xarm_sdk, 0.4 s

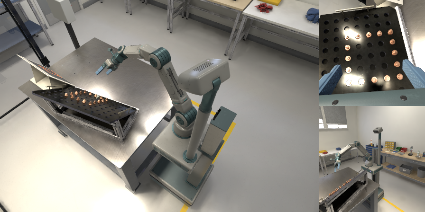R 721 57 308, 47 63 -62, 12 -74 -66, 110. Base. Camera -199 626 1284, 35 -47 -81, -81 -59 -1
arm.set_servo_cartesian([720.7, 56.6, 307.8, -133.5, -25.3, -14.8])
arm.set_gripper_position(847)
base.move(0.0, 0.0, 0.0)

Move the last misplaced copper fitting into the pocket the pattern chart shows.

finish()
